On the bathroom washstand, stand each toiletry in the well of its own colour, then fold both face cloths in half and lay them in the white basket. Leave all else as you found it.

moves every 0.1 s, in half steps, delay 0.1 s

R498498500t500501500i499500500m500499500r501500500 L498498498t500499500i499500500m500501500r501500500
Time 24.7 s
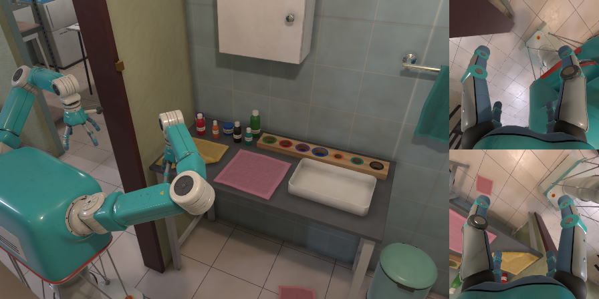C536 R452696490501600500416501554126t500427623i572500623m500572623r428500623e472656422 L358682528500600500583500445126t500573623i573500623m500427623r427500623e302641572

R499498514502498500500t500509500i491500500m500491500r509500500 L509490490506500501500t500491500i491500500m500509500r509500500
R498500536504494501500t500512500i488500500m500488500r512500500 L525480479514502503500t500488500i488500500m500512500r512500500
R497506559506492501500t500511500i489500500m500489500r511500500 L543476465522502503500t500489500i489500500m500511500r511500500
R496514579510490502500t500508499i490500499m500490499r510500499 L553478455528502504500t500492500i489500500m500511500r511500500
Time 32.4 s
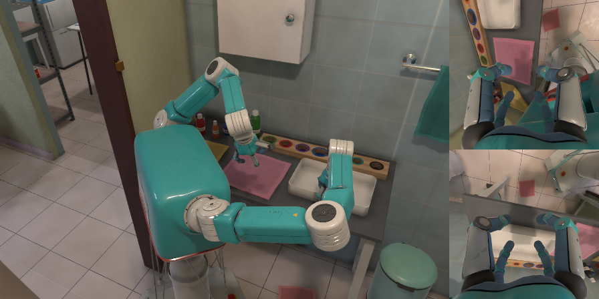C536 R581709474503599514447490584057t500465623i535500623m500535623r465500623e555663397 L515684495522589540534531412055t500534623i535500623m500465623r465500623e492629545

B498499554
R500498502 B497500561
L498498502 B497502565
L498498502500498500500 B498505567
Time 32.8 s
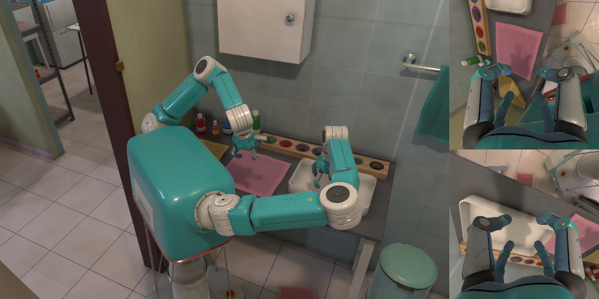C536 R580709494501599514434490574057t500465623i535500623m500535623r465500623e567663413 L512684504515589543548531418055t500534623i535500623m500465623r465500623e481629549

B498507572
R502498502 B498508578
B498510581
B497513583
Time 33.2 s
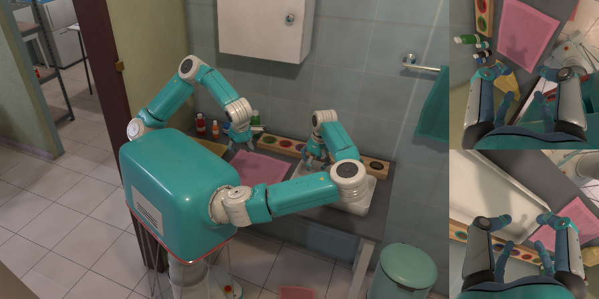C536 R575709520498599514420490559057t500465623i535500623m500535623r465500623e579663437 L507684515505589545565531431055t500534623i535500623m500465623r465500623e468629552

B497515584
R498498500 B496518586
B495521583
B494524581
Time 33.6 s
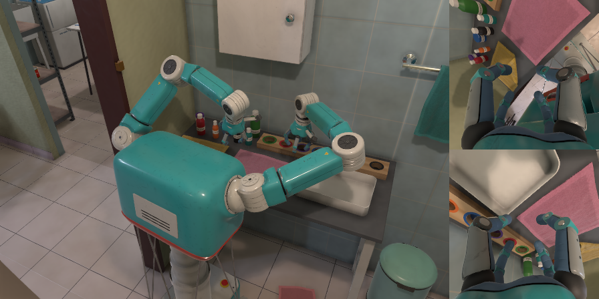C536 R564709550494599513408490537057t500465623i535500623m500535623r465500623e588663470 L498684528493589545581531450055t500534623i535500623m500465623r465500623e451629553

B493527581
B492530581
L498498500 B493532586
B494535590
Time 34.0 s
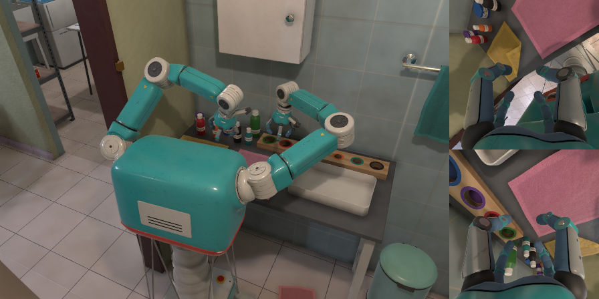C536 R548709571492599511402490515057t500465623i535500623m500535623r465500623e589663500 L489684535484589543590531469055t500534623i535500623m500465623r465500623e437629550

B496537587
R500498500 B497540585
B499542581
B501545580
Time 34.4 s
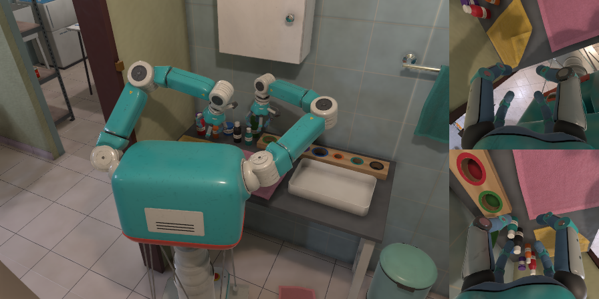C536 R526709589489599509401490493057t500465623i535500623m500535623r465500623e583663529 L477684541474589538594531490055t500534623i535500623m500465623r465500623e423629543

B503546573
B504548555
R504498499 B504551535
B503553526
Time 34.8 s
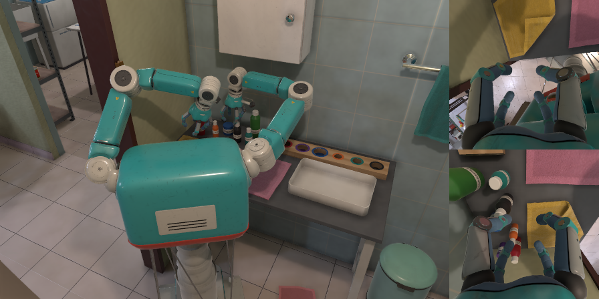C536 R499709605488599506405490469057t500465623i535500623m500535623r465500623e568663561 L463684546466589530594531513055t500534623i535500623m500465623r465500623e410629535

R503496495 B502554531
B502555536
B502557531
B502557519
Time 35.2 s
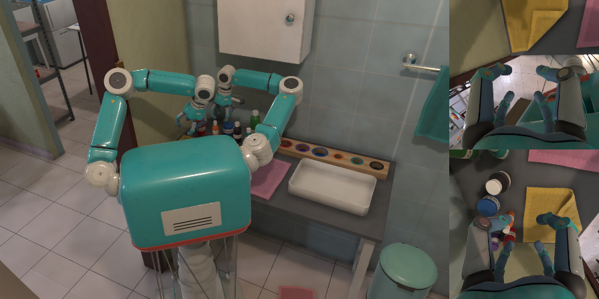C536 R484709610487599505410490458057t500465623i535500623m500535623r465500623e557663577 L456684548463589526592531524055t500534623i535500623m500465623r465500623e404629529

B502559509
L504496493500502500500 B501559509
hold
hold
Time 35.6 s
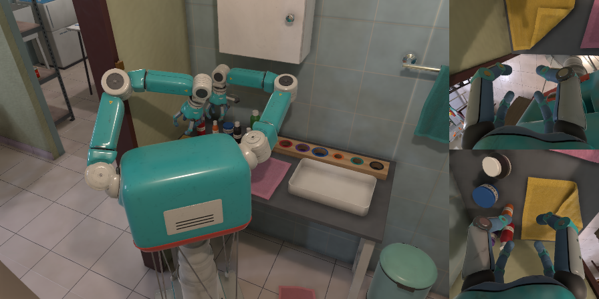C536 R482709611487599505411490456057t500465623i535500623m500535623r465500623e555663579 L455684548463589525592531525055t500534623i535500623m500465623r465500623e403629529

R502498498
hold
R500496498
hold
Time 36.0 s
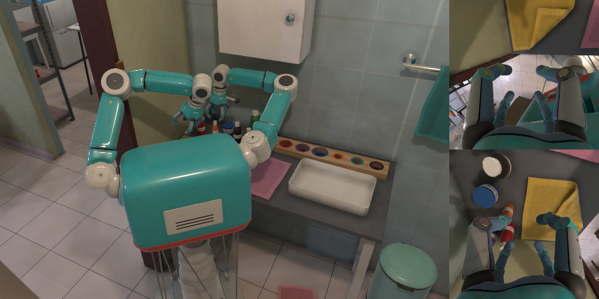C536 R483709611487599505411490456057t500465623i535500623m500535623r465500623e556663579 L455684548463589525592531525055t500534623i535500623m500465623r465500623e403629529

hold
R498498502 B500500500
R481502518498494498500
R461506536497486493500
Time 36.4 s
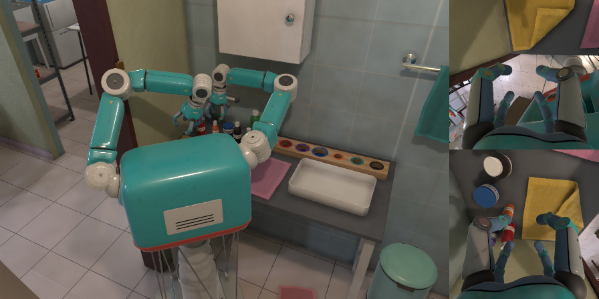C536 R482709612487599504411490455057t500465623i535500623m500535623r465500623e555663579 L455684548463589525592531525055t500534623i535500623m500465623r465500623e403629529

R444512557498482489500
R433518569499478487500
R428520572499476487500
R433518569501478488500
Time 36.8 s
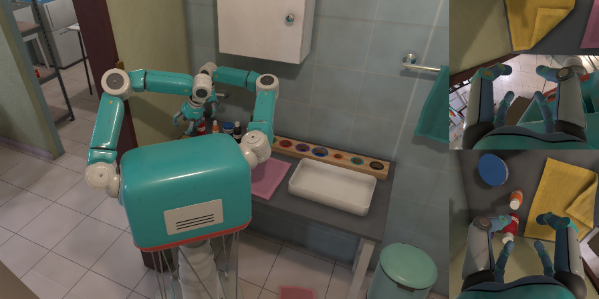C536 R470713625494600500418496443057t500465623i535500623m500535623r465500623e538665587 L455684548462589525592531525055t500534623i535500623m500465623r465500623e403629529

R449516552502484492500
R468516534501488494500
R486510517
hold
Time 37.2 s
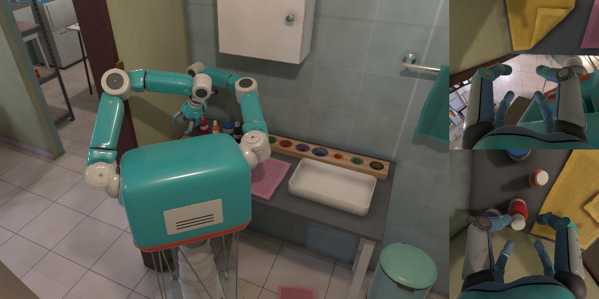C536 R460717635500600499425500434057t500465623i535500623m500535623r465500623e516669590 L455684548463589525592531525055t500534623i535500623m500465623r465500623e403629529

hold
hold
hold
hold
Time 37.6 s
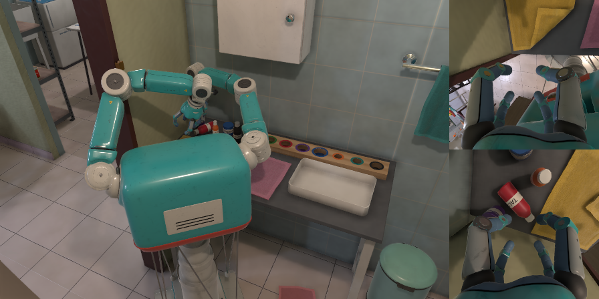C536 R460717635500600500425500434057t500465623i535500623m500535623r465500623e515670590 L455684548463589525592531525055t500534623i535500623m500465623r465500623e403629529

R498504516510500500500t500497500i503500500m500503500r497500500
R496510536521498499500
R495516548527498498500i503500500m500503500r497500500
R494520552529498498500
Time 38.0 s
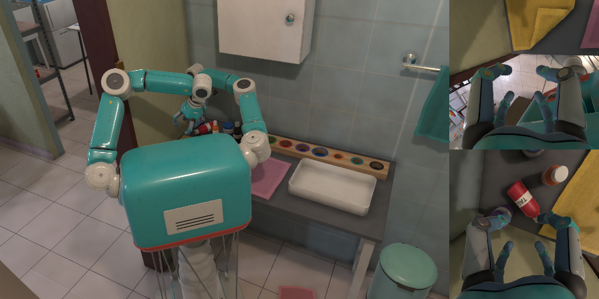C536 R459719641501600510425507434061t500462623i537500623m500537623r463500623e515670590 L455684548463589525592531525055t500534623i535500623m500465623r465500623e402629529

R494522554529498498500
R492520552529498498500
R493520539525498499500
R496520528518498500500
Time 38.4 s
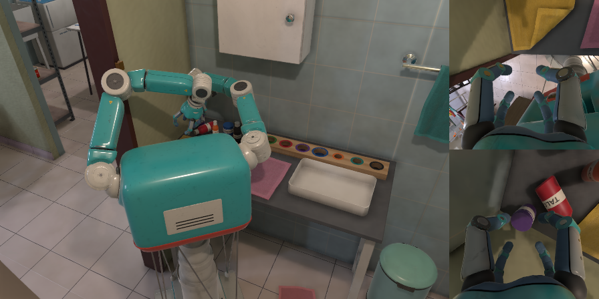C536 R457725654501595532426523436063t500462623i538500623m500538623r462500623e512674590 L455684548463589525592531525055t500534623i535500623m500465623r465500623e403629529

R499512514
hold
hold
hold
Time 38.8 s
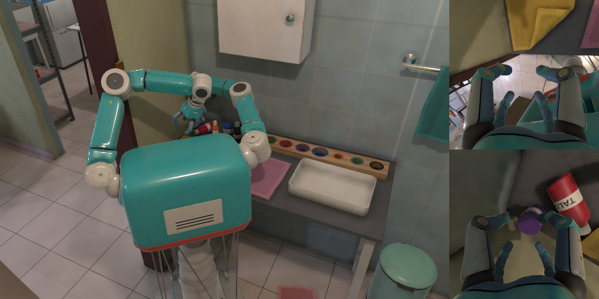C536 R457727656501593536427525437063t500462623i538500623m500538623r462500623e511675590 L455684548463589525592531525055t500534623i535500623m500465623r465500623e403629529

R500520500
R500544500t500504500i496500500m500496500r504500500
R500552500t500505500i495500500m500495500r505500500
R500542498
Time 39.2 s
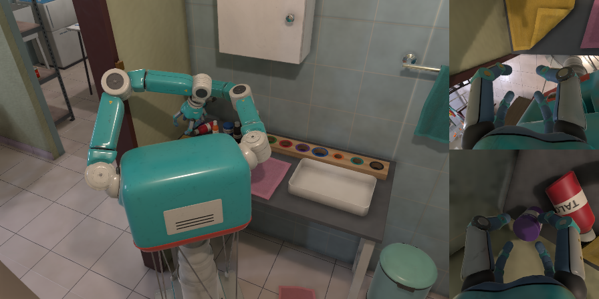C536 R457733657501593536427525437060t500464623i536500623m500536623r464500623e511677590 L455684548463589525592531525055t500534623i535500623m500465623r465500623e403629529

R500522498t500505500i495500500m500495500r505500500
Rt500505500i495500500m500495500r505500500
Ri495500500m500495500r505500500
Rt500499500i498500500m500495500r505500500
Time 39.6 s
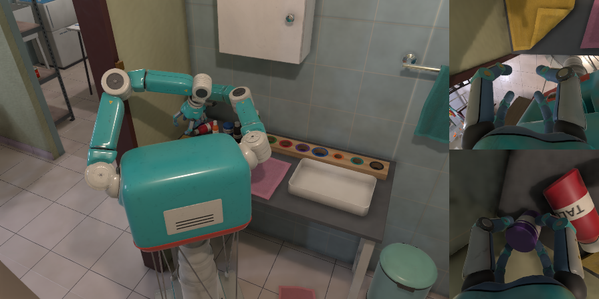C536 R457738657501593536427525437048t500469623i531500623m500531623r469500623e511681591 L455684548463589525592531525055t500534623i535500623m500465623r465500623e403629529

Ri501500500m500495500r505500500
Rt500504499i494500499m500495499r505500499
Rt500513496i483500494m500485494r515500494
Rt500519493i474500489m500477489r524500489
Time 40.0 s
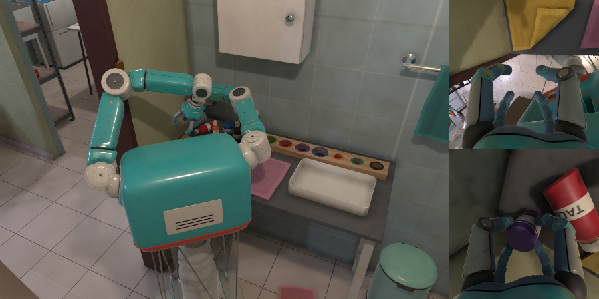C536 R457738657501593536427525437046t500469623i531500623m500528623r472500623e511681591 L455684548463589525592531525055t500534623i535500623m500465623r465500623e403629529

R500492498t500519492i473500487m500474487r526500487
R500470498t500518493i474500488m500475488r525500488
R500444498r524500489
R509424490500502500500
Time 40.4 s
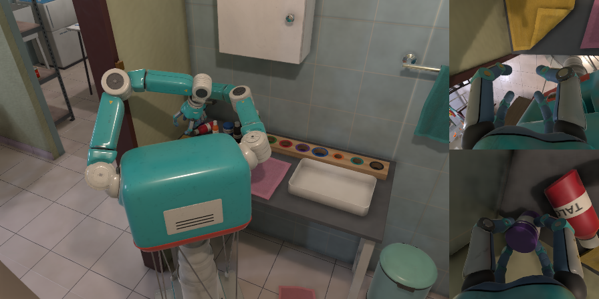C536 R457734657501593536427525437042t500471622i529500623m500527622r473500622e511679591 L455684548463589525592531525055t500534623i535500623m500465623r465500623e403629529

R518412475500506500500
R535418457500510500500
R549430439500514500500
R559442429498516500500
